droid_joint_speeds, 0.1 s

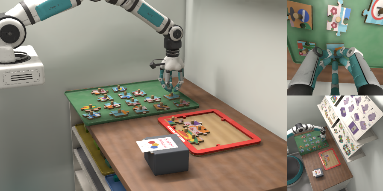R joints -4 60 65 0 54 -37, 738 47 812, 0 0 -100, 75 66 0, 24, tips 0 -20 147, 19 -6 146, 12 16 146, -12 16 147, -19 -6 146. Torso joints 662. Base. Camera -17 -1566 1423, 34 88 -34, 93 -36 0

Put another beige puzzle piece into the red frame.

[0.00, 0.06, -0.03, 0.00, -0.03, 0.00, 0.86, 0.000, 0.021, 0.003, -0.014, 0.005, 0.000, -0.013, -0.015, -0.002, 0.017, -0.016, 0.005, 0.014, 0.005, 0.000, -0.001, 0.000, 0.000, 0.00]
